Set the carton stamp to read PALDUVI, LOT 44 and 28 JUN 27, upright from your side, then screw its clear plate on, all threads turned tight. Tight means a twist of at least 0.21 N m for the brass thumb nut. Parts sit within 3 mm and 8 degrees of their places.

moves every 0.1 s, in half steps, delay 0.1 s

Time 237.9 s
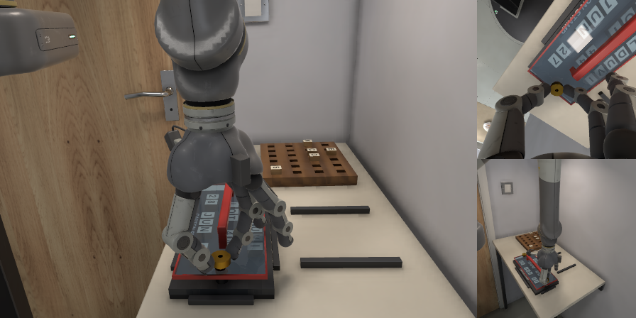C521 R492574354500600500584500554022t500477675i530599675m500522678r470595676e476407359

R500500498500614500500
R500500496500612500500
R500500496500612500500
R498502496500610500500
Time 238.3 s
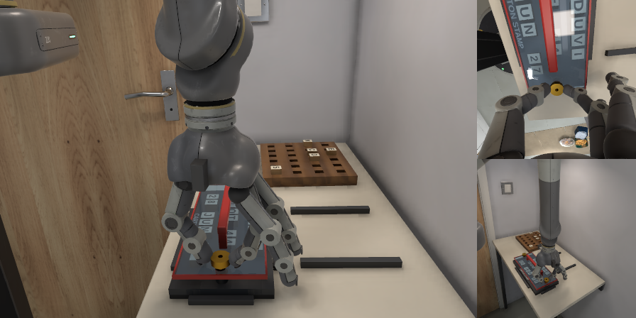C521 R492573354500600500596500471022t500477675i530599675m500522678r470595676e477407361

R498500496500592500500
R498500496500568500500
R498500496500538500500
hold
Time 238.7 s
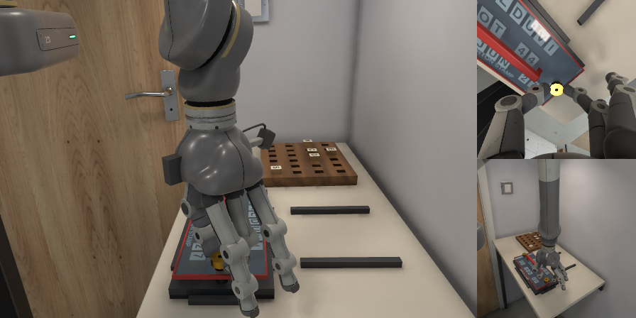C521 R492574354500600500561500421022t500477675i530599675m500522678r470595676e478407363

hold
R498502498t500504499i500499500m500494498
R498504498500490500500t500501500m500498500
R498504498500448500500t500499500i500501500m500501500
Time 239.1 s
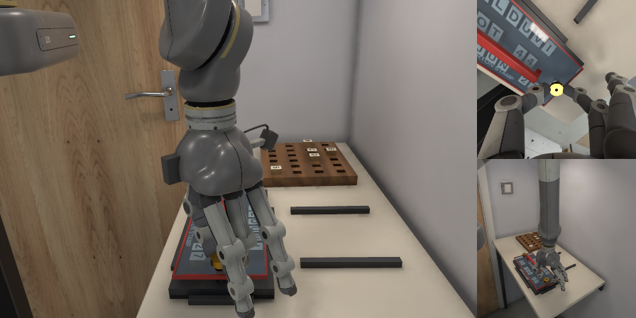C521 R492574354500600500560500420022t500476676i530598675m500521678r470595676e478407363

R498504500500406500500t500498500i500501500m500502500
R500502500500388500500t500498500m500503500
R500500500500384500500
R500500502500386500500
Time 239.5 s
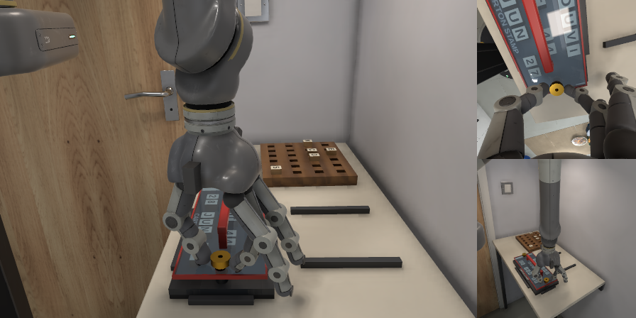C521 R492574353500600500598500478027t500474676i530599675m500524678r470595676e477408360

R500500500500386500500t500504500i500526482m500496500r500530481
R500500500500386500500t500505500
R500498500500398500500t500505500m500501500
R500498500500456500500t500503499i500507494m500496499r500507494
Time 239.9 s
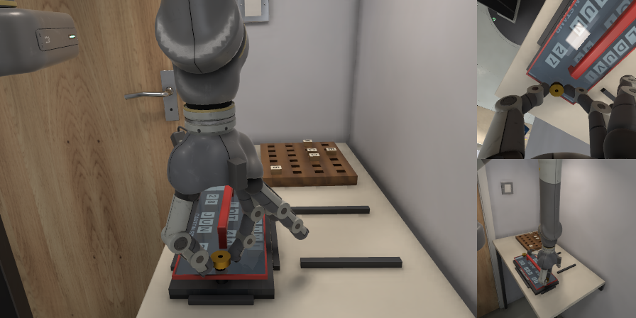C521 R492574354500600500573500568024t500476676i530622659m500523678r470623659e476407357

R500500500500522500500t500507497i500499501m500488496r500499501
R502500500500572500500t500511495i500494505m500480493r500493506
R500500500500604500500t500512495i500490508m500481493r500492506
R500500500498616500500t500514495i500491507m500480493r500491507
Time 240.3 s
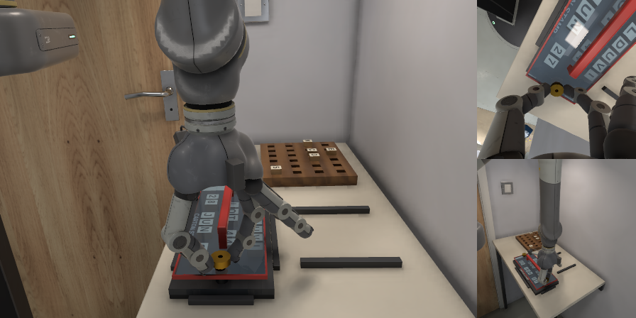C521 R492574354500600500591500540021t500477676i530620661m500521678r470620661e476408358

R500498498500616500500i500492506r500492506
R500498498500614500500i500492505r500492505
R498498498500612500500t500510497i500495503m500485495r500495503
R498498498500596500500t500503499i500501499m500495498r500501499
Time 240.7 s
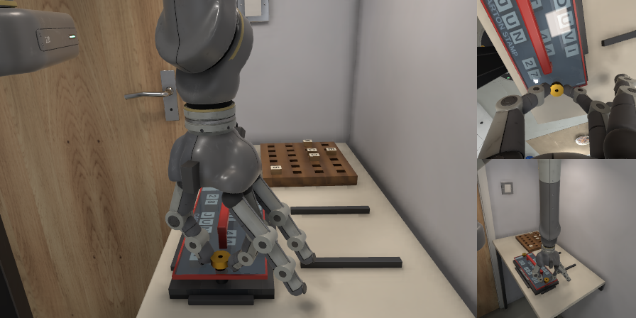C521 R492574354500600500588500453021t500478675i530609669m500521678r470609669e477408361

R498500498500564500500t500499500i500506496m500501500r500506496
R498500498500490500500t500498500m500502500
R498498498500416500500t500497500m500503500
R500500500500386500500
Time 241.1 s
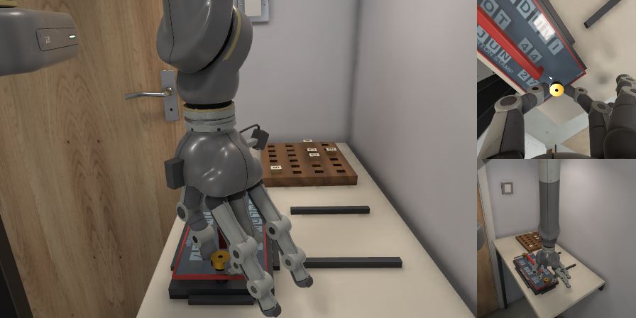C521 R492574353500600500578500437025t500475676i530613666m500523678r470614666e478408362

R500500502500384500500
R500500502500384500500
R500500500500384500500t500504500i500511491m500496500r500511491
R500500500500386500500t500505500m500495500
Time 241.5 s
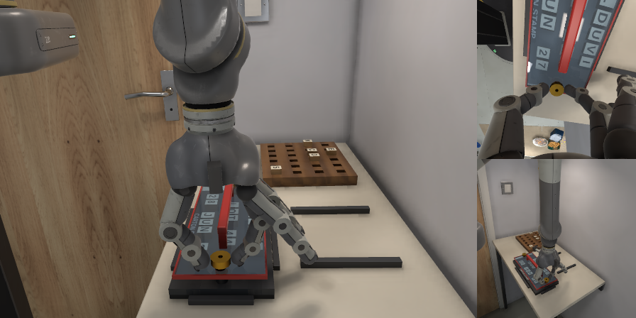C521 R492574354500600500597500523028t500474676i530614666m500525678r470614665e477407359

R500500500500398500500t500505500
R500500500498456500500t500503499i500502498m500496499r500502498
R500500500500522500500t500507497i500496503m500489495r500495504
R500500500500572500500t500511495i500493506m500481492r500493506
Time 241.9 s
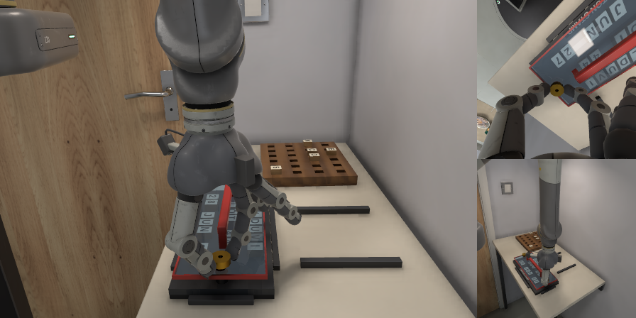C521 R492574354500600500573500568023t500476676i530624658m500522678r470624658e476407358

R500500500500604500500t500512495i500492506m500481492r500492506
R500498500500616500500t500513495i500492506m500480492r500492506
R500498500500616500500i500492506m500480493r500492506
R500498498500614500500i500492505r500492505
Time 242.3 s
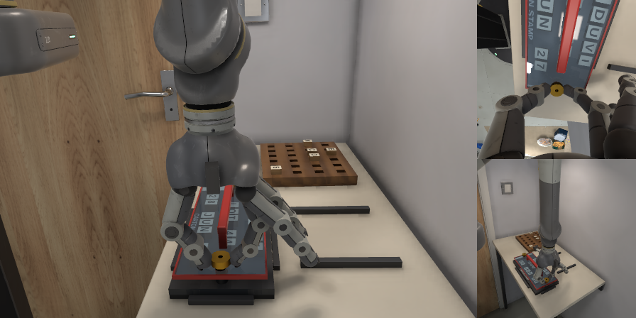C521 R492574354500600500600500496021t500478675i530614665m500521677r470615665e477408359

R500498498500612500500t500510497i500495503m500485495r500495503
R498498498500594500500t500503499i500501499m500495498r500501499
R498498498500564500500t500499500i500506496m500501500r500506496
R498498498500490500500t500498500m500502500
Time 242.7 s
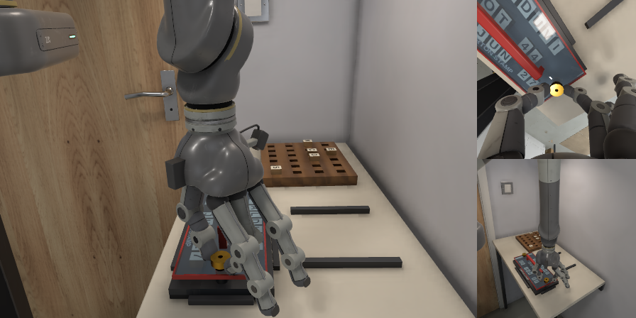C521 R492574354500600500565500424023t500476676i530611667m500522678r470611667e478408362

R500498500500418500500t500498500m500502500
R500500500500388500500
R500500500500382500500
R500500502500384500500m500500499
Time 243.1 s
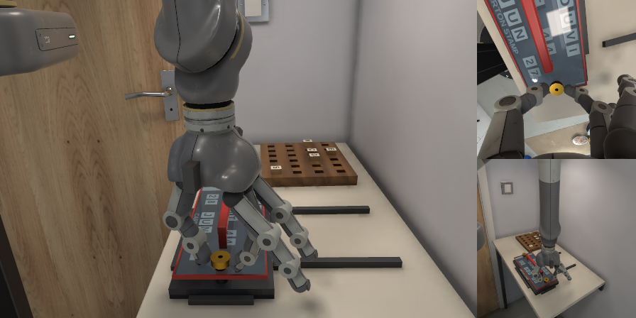C521 R492574353500600500597500478027t500474676i530614665m500524678r470614665e477407361

R500500500500386500500t500504500i500511492m500496500r500511492
R500500500500386500500t500505500
R500500502500396500500t500501500m500501500
R500500500500454500500t500504498i500500499m500493497r500500499
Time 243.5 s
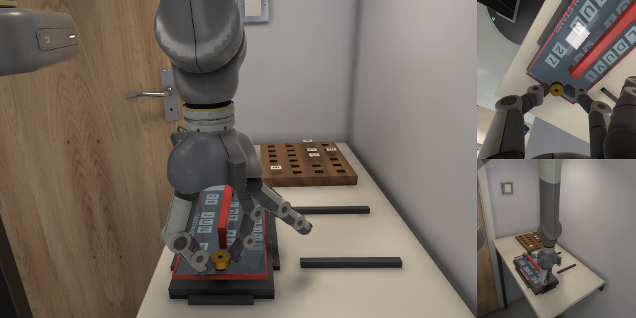C521 R492574354500600500579500562024t500476676i530623658m500523678r470624658e476407358

R500500500500522500500t500509496i500496503m500486494r500496503
R500500500500574502500t500513495i500493506m500481493r500493506
R500498500500604502500i500493506m500483494r500493506
R500498498500616500500t500512496i500494504m500482494r500494504
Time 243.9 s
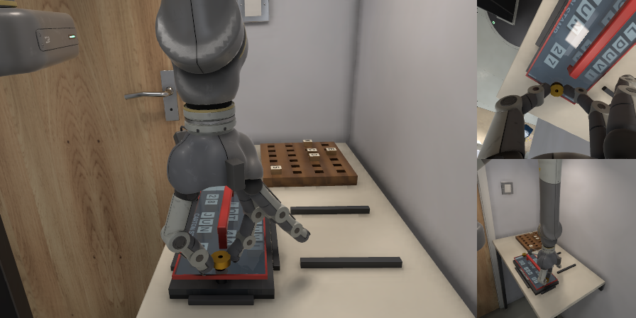C521 R492574354500600500592500540021t500477675i530615665m500521677r470615665e476408358

R500498498500616500500i500495504r500495504
R500498498500616500500i500495503r500495503
R500498498500612500500t500509497m500486495
R498498498500594500500t500503499i500499500m500495499r500499500
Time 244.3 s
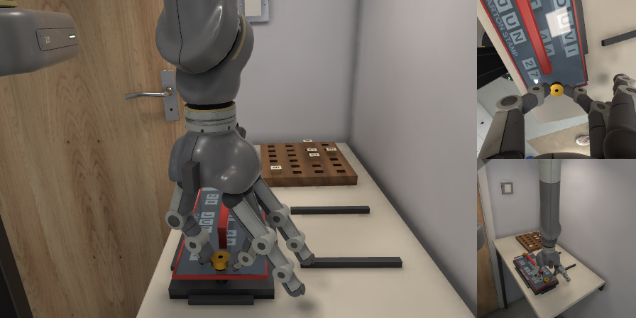C521 R492574354500600500588500453021t500478675i530609670m500521677r470609670e477408360

R498498498500572500500t500499500i500503498m500501500r500503498e505500516
R498498498500540500500t500498500m500502500
Rm500502500
hold
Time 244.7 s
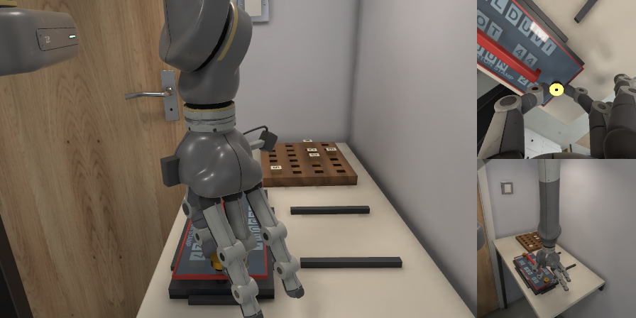C521 R492574353500600500558500419025t500475676i530611668m500523677r470611668e478408363

R500500500
R500500500500490500500t500500499
R500500502500450500500m500499499
R500500500500406500500
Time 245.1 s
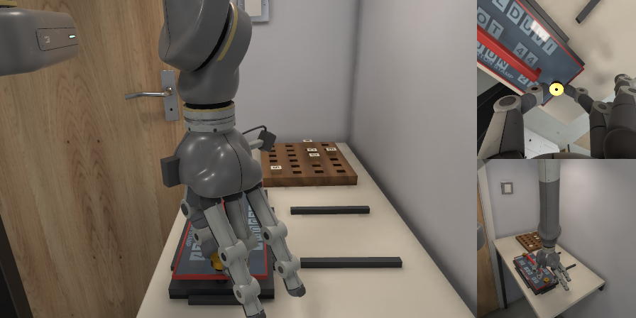C521 R492574353500600500565500424026t500475675i530611668m500524677r470611668e478408363

R500500500500386500500
R500500500500384500500
R500500502500386500500m500499500
R500500502500386500500t500502501i500514489m500503501r500514489
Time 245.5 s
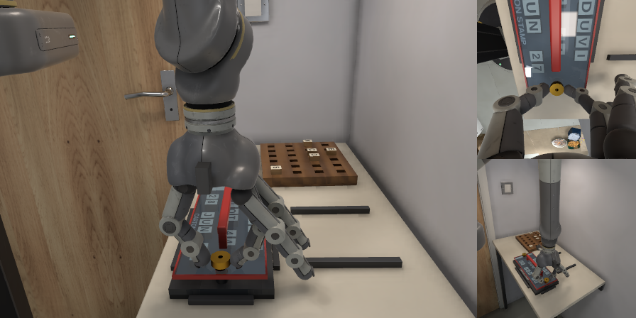C521 R492574354500600500600500501026t500475675i530611668m500524677r470611668e477407360

R500500500500386500500t500503501
R500500500500398500500t500500501i500511491m500499500r500511491
R500500500500456500500t500504498i500501499m500490497r500501499
R500500500500522500500t500509496i500495504m500482494r500495505
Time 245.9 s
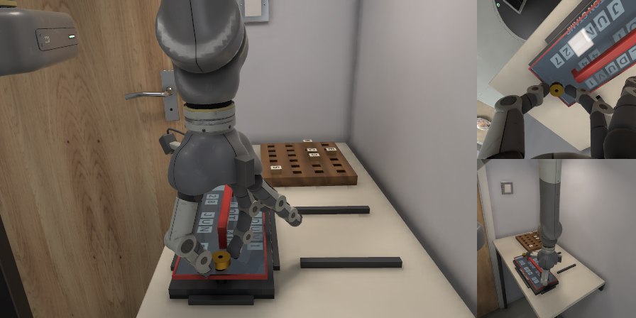C521 R492574354500600500571500571025t500476676i530623658m500523677r470624658e476408358

R500500500500574500500t500511496i500492507m500482494r500491507
R500498498500604500500t500512496i500492506m500483494r500492506
R500498498500614500500i500492506r500491507
R500498498500616500500i500492506m500483494r500496503
